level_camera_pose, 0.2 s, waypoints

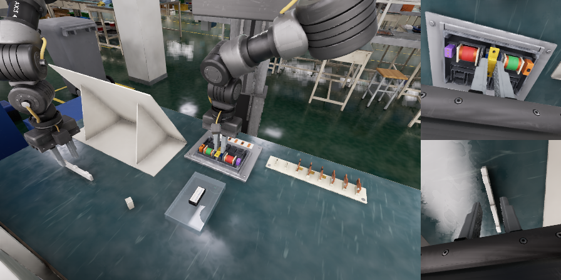R -419 446 452, 0 100 0, 47 0 88, 30. L 46 441 511, 0 100 -1, -88 0 47, 12. Base. Camera 502, 2 62 78, 100 -3 0
R395612363500600500547500588030 L512610378500600499412500547012 B500500500

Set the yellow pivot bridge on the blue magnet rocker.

L512611378500600499412500547008
